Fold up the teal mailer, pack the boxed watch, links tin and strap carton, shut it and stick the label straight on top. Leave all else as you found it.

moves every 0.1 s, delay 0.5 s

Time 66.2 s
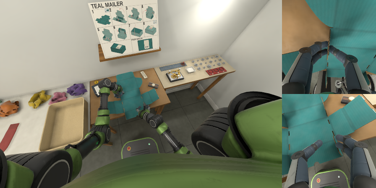C559 R505692334494565576600500508034t500474645i512525646m488525647e577647224 L450695364497600507595500530000t500505645i512492646m488492646e442650269

R499500502500497500500 L498503496521504505500
R498500502501497500500 L498504496522504505500
R499500502501497500500 L497506496522503505500
R498500502500497500500 L498507495522503504500i500523487m500522489
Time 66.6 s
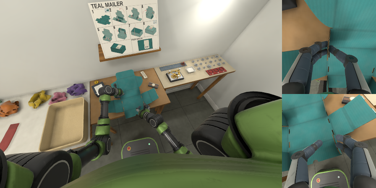C559 R505692335492565575599500510034t500474645i512525646m488525647e576647224 L450695364491594534597500526000t500505645i512491647m488492646e443655253

R498499502500497500500 L498509494522502504500
R498499502 L499511492522502504500
R499499502500498500500 L500513491521501504500
R499500502 L500515491512500503500t500475484i500524486
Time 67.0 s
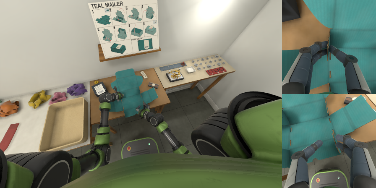C559 R504692336490565575599500513034t500474645i512525646m488525647e574648224 L449696363488584553598500521000t500505645i512491647m488492646e444656244

R499500502500499500500 L501515492501500501500
L501516495494500499500t500474484i500523488
L502516497491500498500
L502516498
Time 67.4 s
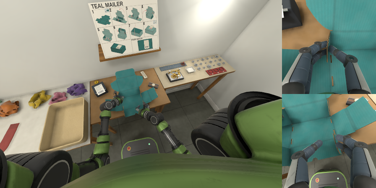C559 R503692337487565575599500517034t500474645i512525646m488525647e572648225 L448697362487565575598500518000t500505644i512491647m488492646e445656230

L502515499494500498500
hold
hold
Lt500477486m500527487
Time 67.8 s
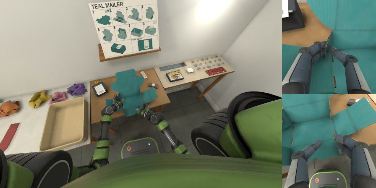C558 R503692338486565575598500518034t500474645i512525646m488525647e572649226 L448698361485560578598501518000t500503643i512490647m488491647e445656229

hold
hold
hold
R500502503
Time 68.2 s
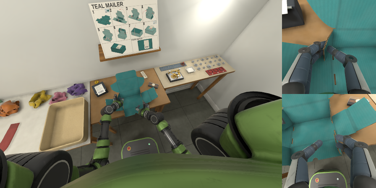C558 R503692338486565575598500518034t500474645i512525646m488525647e572649226 L448699360485564576598501519000t500501642i512489647m488489648e445656229

hold
R500502503
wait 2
R500497502 L503510501498497499500
R501493502500499500500 L504506500498494499500t500479487i500523489m500526487
R507493504500496500500 L507505499501491499500
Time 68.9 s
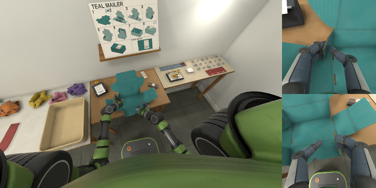C558 R503692338486565575598500518034t500474645i512525646m488525647e572649226 L448699360485564576598501519000t500501642i512489647m488488648e445656229

R514496505500493500500 L510505498503491500500
R519499506500491500500 L512506496504493500500t500480488i500521490m500525488
R519500505501491500500 L511508495504497501500
R513503503501493500500 L509509494502499500500
R506505502 L506510494499500499500m500524489
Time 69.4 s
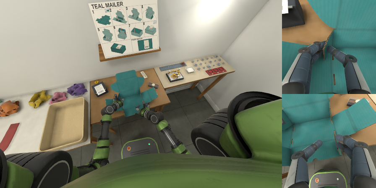C558 R503692338486565575598500518034t500474645i512525646m488525647e572649226 L448699360483563575598501522000t500501642i512489647m488488648e445656229

R502505501 L505510494496500498500
L504510495494500497500
L503510495492501497500
L503510495492501497500
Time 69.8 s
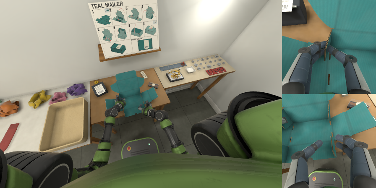C559 R509691340479564573596500528034t500474645i512525646m488525647e564649222 L451699358475559577595501530000t500502643i512489647m488489648e444655224

hold
hold
Li500520491m500524488
hold
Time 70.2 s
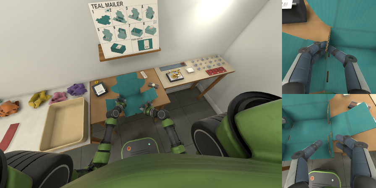C559 R510692340477564573595500530034t500474645i512525646m488525647e563649222 L452700357475560576595500531000t500502643i512490646m488489648e444655224

hold
hold
hold
R500500499
